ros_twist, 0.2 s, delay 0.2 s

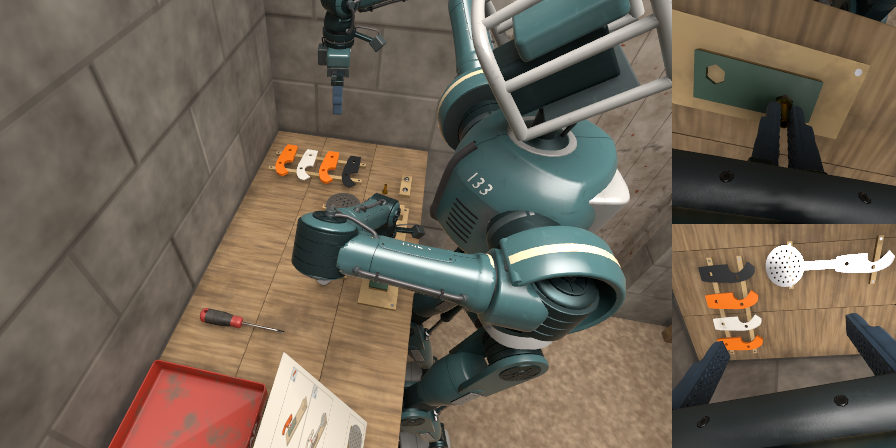R 352 -327 376, 0 0 -100, 0 100 0, 110. L 238 -62 57, -5 0 -100, 14 99 0, 9. Base. Camera 326 524 878, 2 -66 -75, -100 -4 1

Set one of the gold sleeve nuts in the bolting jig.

right_twist: {linear: {x: 0.000, y: 0.000, z: 0.000}, angular: {x: 0.00, y: 0.00, z: 0.00}}
right_gripper: {position: 0.110}
left_twist: {linear: {x: 0.002, y: 0.000, z: -0.009}, angular: {x: 0.02, y: 0.08, z: 0.00}}
left_gripper: {position: 0.000}
cmd_vel: {linear: {x: 0.000, y: 0.000}, angular: {z: 0.00}}
